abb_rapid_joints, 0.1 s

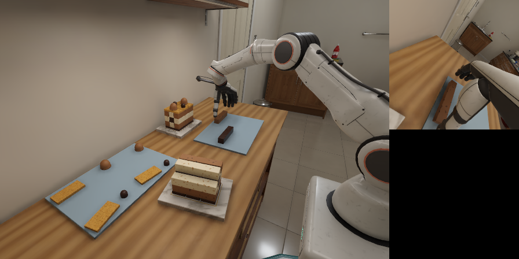R joints 31 53 60 -57 61 61, 686 -496 70, -1 -1 -100, 4 -100 1, 136, tips 21 -24 171, 30 156 173, 6 157 173, -18 158 168, -40 154 141. Torso joints 537. Base. Camera 261 506 509, 46 -75 -47, -85 -52 -1
MoveAbsJ [31.0,52.7,59.6,-56.6,61.5,60.6], vmax, fine, tool0;
g_MoveTo 136.3;
Set_thumb [21.3,-23.5,171.1];
Set_index [29.8,156.4,172.6];
Set_middle [5.7,157.0,173.3];
Set_ring [-17.7,158.0,168.3];
Set_little [-39.8,154.1,140.9];
Set_torso [537.4];
Set_base [0.0,0.0,0.0];

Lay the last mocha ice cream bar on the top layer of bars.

MoveAbsJ [30.7,53.5,60.5,-57.0,60.2,62.6], vmax, fine, tool0;
Set_thumb [21.3,-23.3,170.5];
Set_middle [5.8,157.0,173.3];
Set_ring [-17.6,157.6,168.5];
Set_little [-39.7,154.2,140.8];
Set_base [0.0,-0.1,0.0];
